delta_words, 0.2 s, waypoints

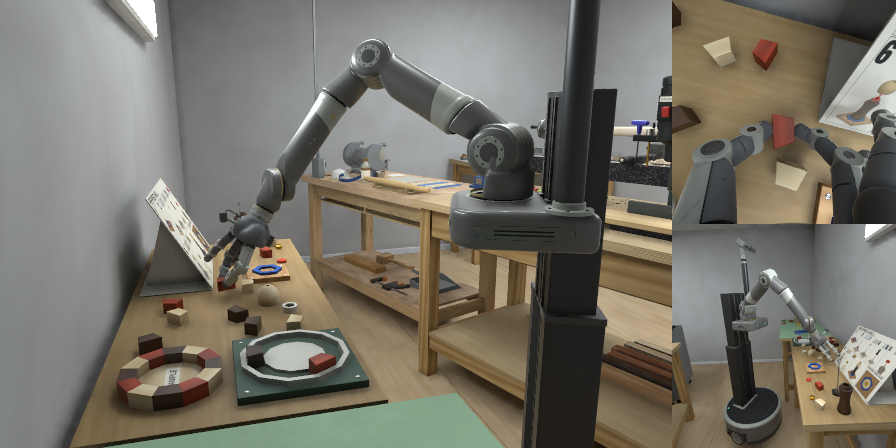R -298 430 1298, -51 84 -20, -42 -4 91, 28, tips 0 -27 176, 30 115 165, 0 24 178, -30 115 165. Base. Camera 1366, 0 22 98, 100 2 0

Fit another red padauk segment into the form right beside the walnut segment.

R right 32 up 34 near 87 cw 16 close 15t500502499i500498502m500498499r500498501
